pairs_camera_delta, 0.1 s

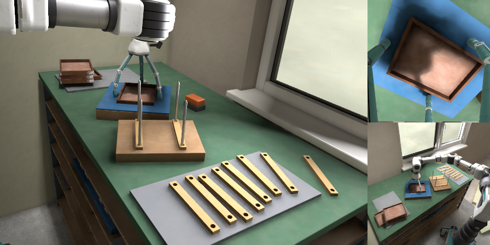R -172 -125 1199, -8 88 47, 1 47 -88, 175, tips 0 -95 200, 82 47 200, -82 47 200. Base. Camera 1290, 8 -89 -44

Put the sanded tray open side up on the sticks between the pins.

position x=+0 y=+2 z=+1 rotation rx=+0.1 ry=+0.0 rz=+0.0 index index_x=+0 index_y=+0 index_z=+0 middle middle_x=+0 middle_y=+0 middle_z=+0 | base forward=+0 left=+0 turn_left=+0.0
